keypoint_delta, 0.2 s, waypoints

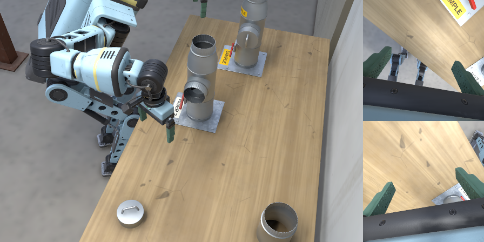R -71 909 750, 1 100 0, -71 1 71, 110. L 79 924 1416, 0 100 0, 23 0 -97, 110. Base. Camera 1160, 0 76 65, 100 -1 0

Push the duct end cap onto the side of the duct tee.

R479535461488500490512500511 L500500500 B500500500
